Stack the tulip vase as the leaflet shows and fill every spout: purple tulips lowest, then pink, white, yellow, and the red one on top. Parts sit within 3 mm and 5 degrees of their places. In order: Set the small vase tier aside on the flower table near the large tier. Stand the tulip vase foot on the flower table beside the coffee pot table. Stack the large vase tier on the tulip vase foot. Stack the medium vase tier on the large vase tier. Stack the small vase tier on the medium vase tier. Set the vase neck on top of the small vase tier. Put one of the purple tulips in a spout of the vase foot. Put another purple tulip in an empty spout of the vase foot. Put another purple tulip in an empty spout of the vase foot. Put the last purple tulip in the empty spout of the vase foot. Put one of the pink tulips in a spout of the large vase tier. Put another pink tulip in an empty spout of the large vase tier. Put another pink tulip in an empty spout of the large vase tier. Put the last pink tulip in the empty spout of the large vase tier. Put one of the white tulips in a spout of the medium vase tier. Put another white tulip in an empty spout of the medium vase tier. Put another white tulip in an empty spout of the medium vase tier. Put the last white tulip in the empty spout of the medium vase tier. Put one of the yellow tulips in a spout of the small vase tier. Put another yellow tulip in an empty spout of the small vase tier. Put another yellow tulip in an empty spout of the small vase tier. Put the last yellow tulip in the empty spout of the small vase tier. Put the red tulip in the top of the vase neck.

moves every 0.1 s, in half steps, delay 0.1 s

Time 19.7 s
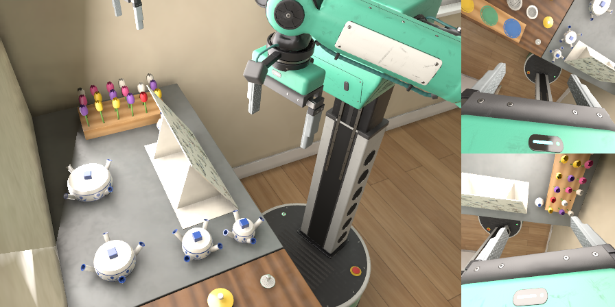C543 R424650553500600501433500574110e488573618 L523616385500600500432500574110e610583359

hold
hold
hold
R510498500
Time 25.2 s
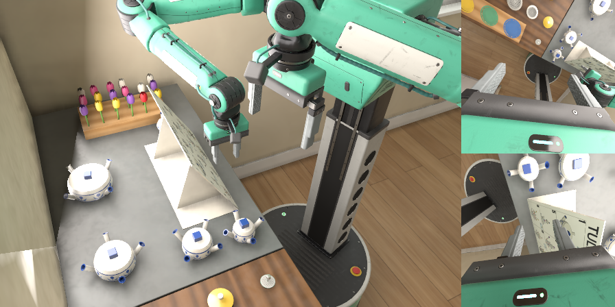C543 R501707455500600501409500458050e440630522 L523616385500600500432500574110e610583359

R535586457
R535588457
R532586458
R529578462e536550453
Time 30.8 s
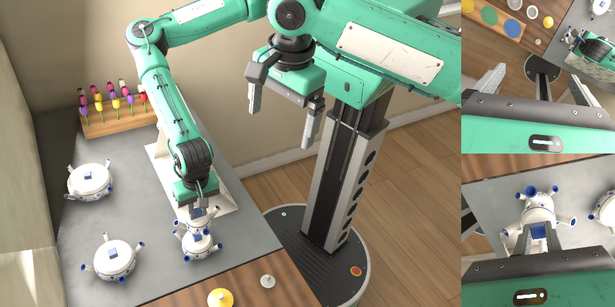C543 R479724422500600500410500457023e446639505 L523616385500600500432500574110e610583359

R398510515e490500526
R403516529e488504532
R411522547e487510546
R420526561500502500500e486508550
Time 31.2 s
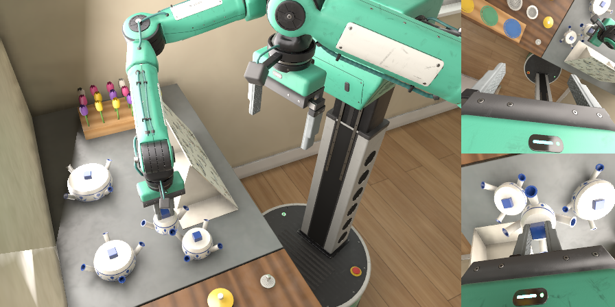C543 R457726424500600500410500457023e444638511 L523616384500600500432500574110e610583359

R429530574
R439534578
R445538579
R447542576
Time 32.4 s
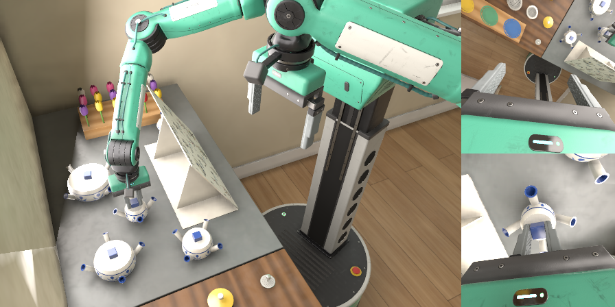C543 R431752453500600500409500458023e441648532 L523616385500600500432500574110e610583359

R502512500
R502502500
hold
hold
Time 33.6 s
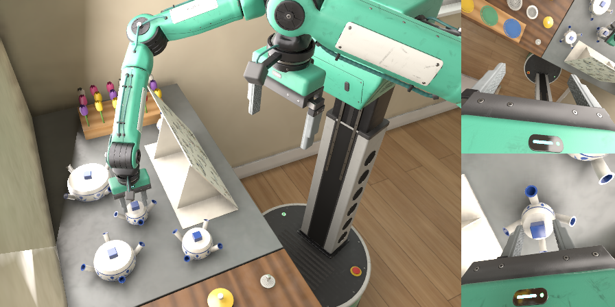C543 R431753453500600500409500458050e442649532 L522616385500600500432500574110e610583359

R494426509e486460515
R471434526500504500500
R442454546500508500500
R425478557500512500500
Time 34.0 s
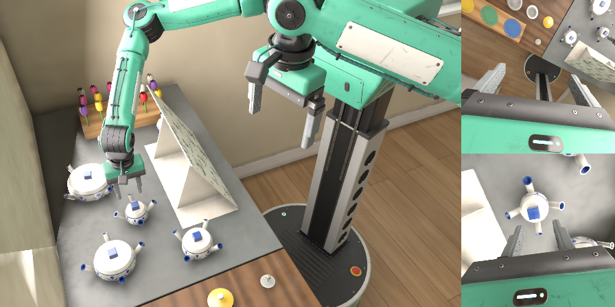C543 R426740456500600500408500460050e439642538 L523616385500600500432500574110e610583359

R420494563500514500500
R420504563500514500500e500500525
R418508563500512500500e501502515
R418508561500512500500e502506511
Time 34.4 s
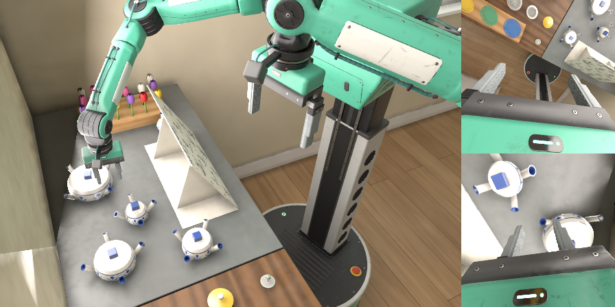C543 R408739469500600500405500469050e439640546 L522616385500600500432500574110e610583359

R422508562500512500500e503512507
R430508554500510502500e502512500
R440506548501506502500
R457504535501504502500
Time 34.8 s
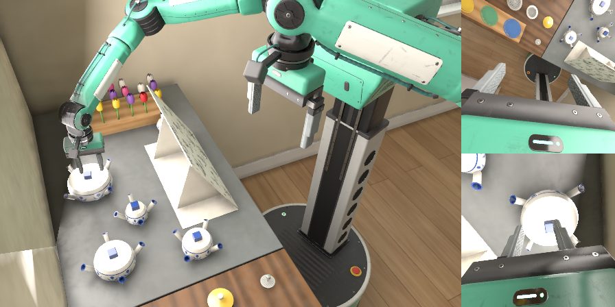C543 R392742481500600500403500476050e439641549 L522616385500600500432500574110e610583359

R472500522500502500500
R487500511
hold
hold
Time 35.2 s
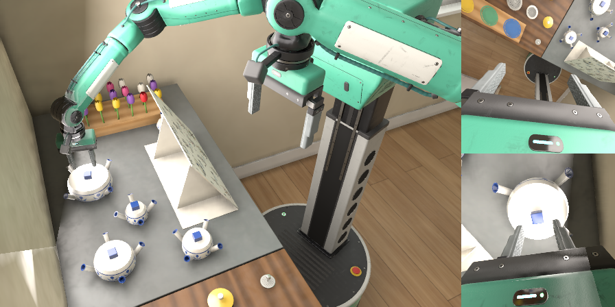C543 R386742486501600500403501477050e440643549 L522616385500600500432500574110e610583359

hold
hold
hold
R504496499
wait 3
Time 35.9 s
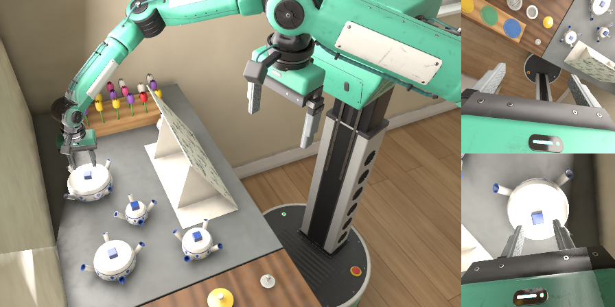C543 R386742485500600500403500477050e440643549 L522616385500600500432500574110e610583359

R504516499
R505536497500500502500
R505544497
R502540500
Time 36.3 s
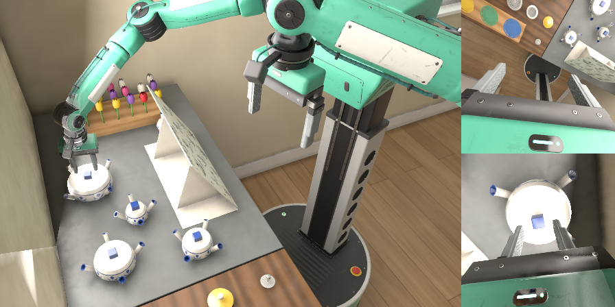C543 R387747485500600500403500477050e440645548 L522616385500600500432500574110e610583359

R502534500
R502526500
R503512503
R504502501
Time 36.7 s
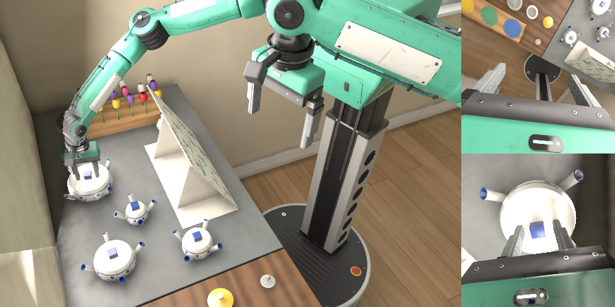C543 R386754485500600500403500477050e442650544 L522616385500600500432500574110e610583359

hold
R502500500500502500460
R502500500500502500460
R502498500500500502461
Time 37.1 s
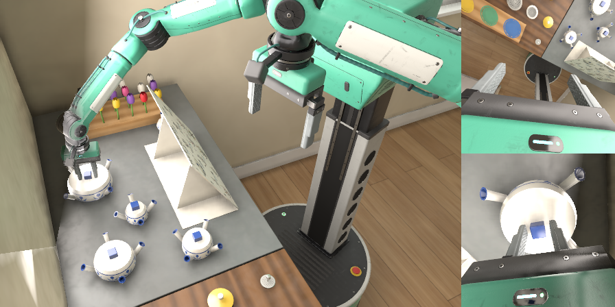C543 R387754485500600500402500478030e442651544 L523616385500600500432500574110e610583359

hold
hold
hold
R502484500
R504466499e491480502
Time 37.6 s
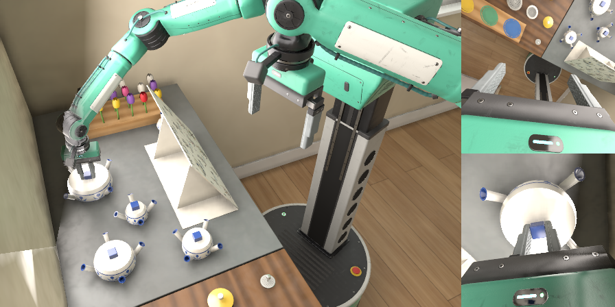C543 R387754485500600500402500478024e442651544 L522616385500600500432500574110e610583359

R508444494e489466510
R514426485e489462512
R536412467500496500500e489458510
R556416445500492500500e490460498
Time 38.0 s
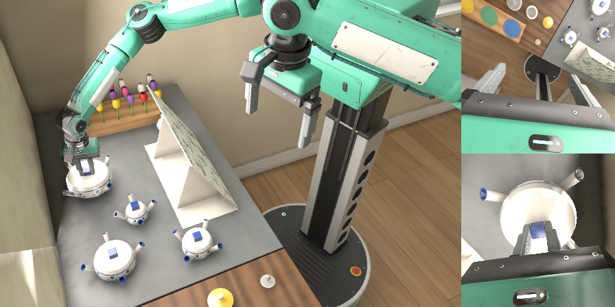C543 R388748484499600500402499478024e440645548 L522616385500600500432500574110e610583359

R568428430498492500500
R573444427498492500500
R575450425500490500500
R577452426500488500500e495488458
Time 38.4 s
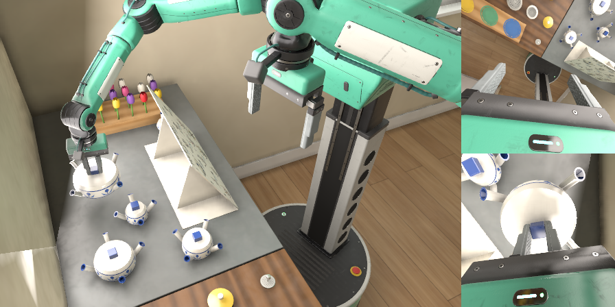C543 R400735471500600500404500472024e438638547 L522616385500600500432500574110e610583359

R579456424500490500500e497488450
R583462425500490500500e500494447
R583466425498488500500e501498441
R583472425498488500500e504498439
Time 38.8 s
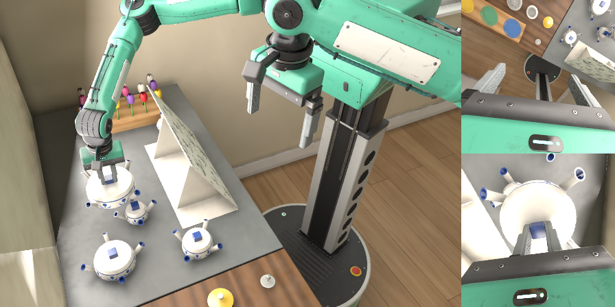C543 R416728455500600501406500465024e438636539 L522616385500600500432500574110e610583359

R583476427500488500500e506498430
R584478429500488500500e510502432
R586478430498488500500e512502431
R590480433498488500500e515502427
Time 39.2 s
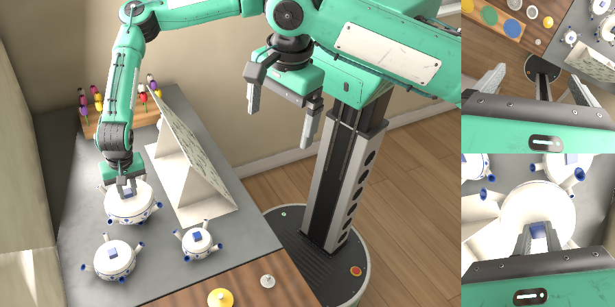C543 R434726439500600501410500457024e439636527 L522616385500600500432500574110e610583359

R591482437500488500500e519506428
R592482439500488500500e521504427
R595484444500490500500e524506432
R600484451500490500500e526506434
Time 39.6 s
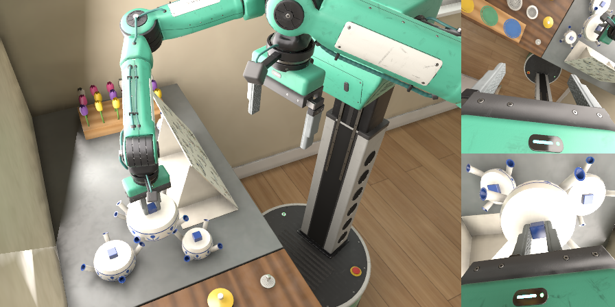C543 R453724425500600500414500449024e443637513 L522616385500600500432500574110e610583359

R605484465498488500500e524504442
R606486477498488500500e522502450
R610488493500488500500e520502457
R611490507500488500500e519506463
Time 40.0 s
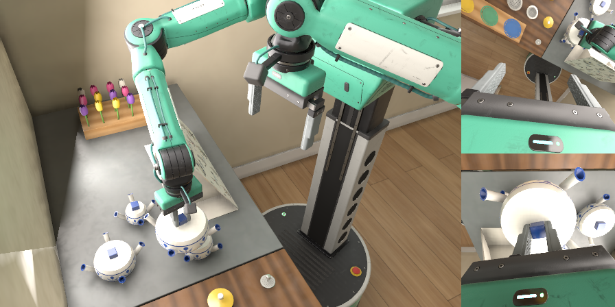C543 R474724416500600500418500443024e448638501 L523616384500600500432500574110e610583359

R608498519500490500500e517508471
R606504529500490498500e518516474
R600516538500490498500e520524476
R595526541500492498500e519526480
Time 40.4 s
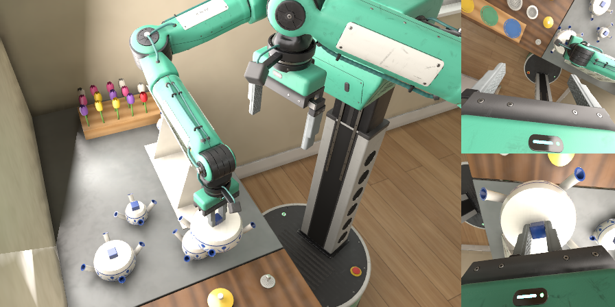C543 R497725419500600500423500436024e452640495 L523616384500600500432500574110e610583359

R588540545500494500500e523536481
R580548545500492500500e524542483
R564554542e526544486
R546552531500496498500e523540491
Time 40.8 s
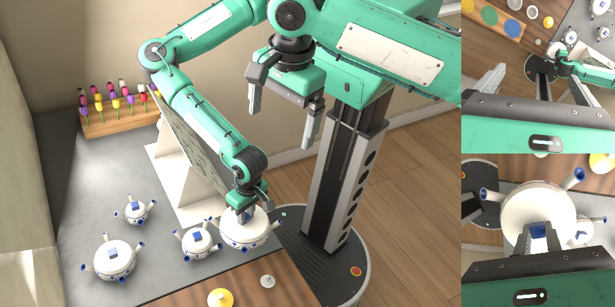C543 R516736427500600500427499432024e456648491 L523616384500600500432500574110e610583359

R526544520e518532494
R512534511e516524493
R503524505e511518496
R499520504e509514498
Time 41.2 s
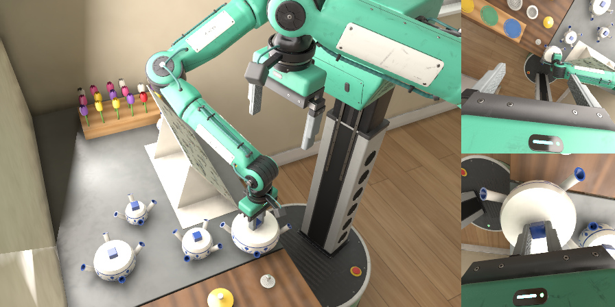C543 R523748432500600500428500431024e460656490 L523616384500600500432500574110e610583359

R499518504e509514498
R501514504e509512498
R501504502e505506497
Re503500497
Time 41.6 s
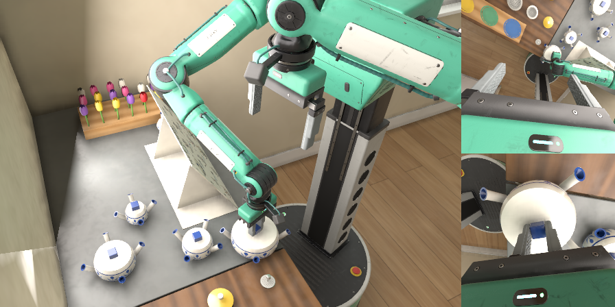C543 R523754432500600500428500431024e462660491 L523616384500600500432500574110e610583359

hold
hold
R501502502500498500526
hold
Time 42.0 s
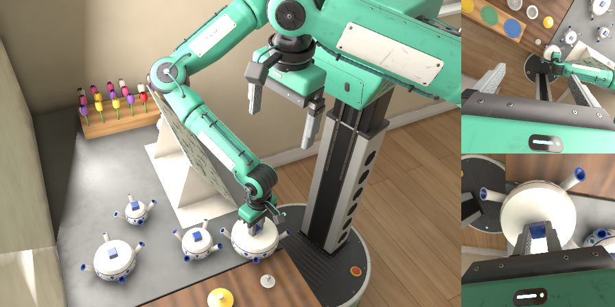C543 R523754432500600500428500431024e462660490 L523616384500600500432500574110e610583359

hold
R501502506
R501500506
R499486504
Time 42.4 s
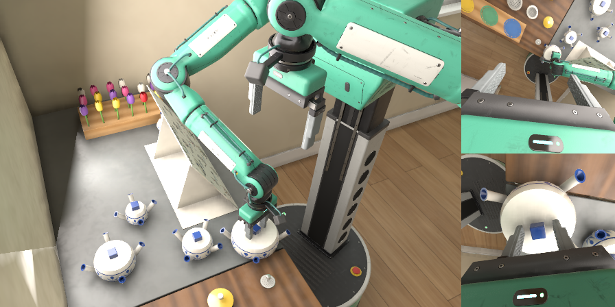C543 R523754431500600499428499430050e462660490 L523616384500600500432500574110e610583359

R499466504
R497442503e484464498
R489426502500502500500
R464420494499504498500
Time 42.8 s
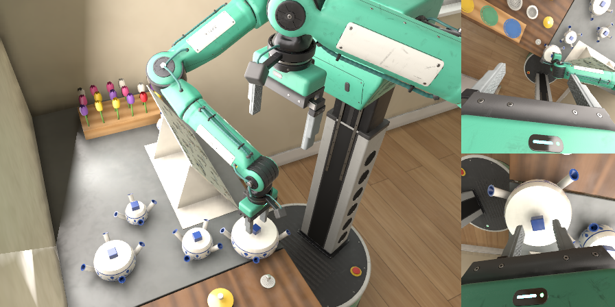C543 R523746432500600499428499430050e460656490 L523616384500600500432500574110e610583359

R442424486497504497500
R424432484497506497500
R416442480495508497500
R410450479495508497500e468460540
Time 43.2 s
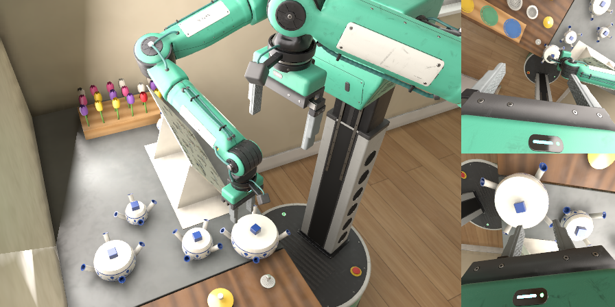C543 R510731428502600497426499433050e453646496 L523616384500600500432500574110e610583359

R408458479495508497500e473464537
R405466476493508496500
R403480475493508496500
R401492475493510496500
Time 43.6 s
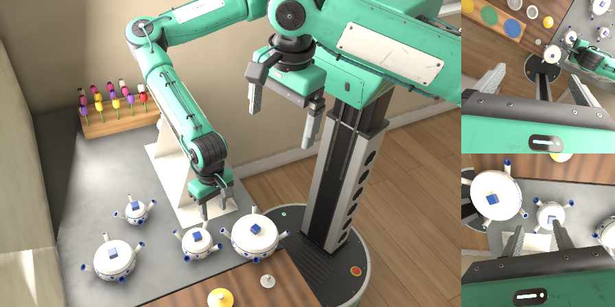C543 R489723423504600493422499438050e447638505 L523616384500600500432500574110e610583359

R399502476493510496500
R400510479493510496500e494504519
R401518483493510496500
R403524486491510496500
